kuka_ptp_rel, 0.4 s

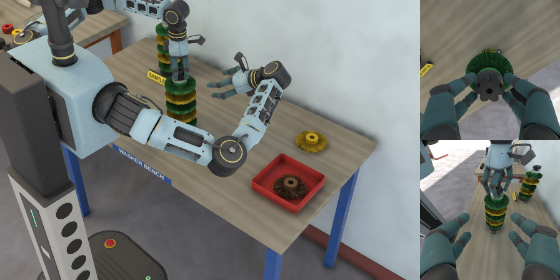R joints 46 54 -31 89 125 -91 20, 469 -192 300, -14 87 -47, 99 16 0, 67, tips 19 -41 131, 19 42 131, -19 42 131, -19 -42 131. L joints 106 15 -99 86 106 -86 124, 468 1 258, -1 0 -100, -58 -82 1, 44, tips 19 30 131, 19 -30 131, -19 -30 130, -19 30 131. Torso joints 674. Base. Camera -528 -1114 1244, 54 53 -66, 69 -72 0

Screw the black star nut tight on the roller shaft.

R: PTP_REL {A1 0.06, A2 -0.01, A3 0.00, A4 0.00, A5 0.01, A6 -0.02, A7 0.06}
R: GRIP(67.5)
L: PTP_REL {A1 1.36, A2 -0.42, A3 -1.65, A4 -0.19, A5 1.49, A6 1.10, A7 27.17}
L: GRIP(20.1)
L: SET_thumb({thumb_x 0.6, thumb_y -14.4, thumb_z -2.8})
L: SET_index({index_x 0.0, index_y 20.7, index_z -6.0})
L: SET_middle({middle_x 0.0, middle_y 19.8, middle_z -4.9})
L: SET_ring({ring_x 0.0, ring_y -21.4, ring_z -4.8})
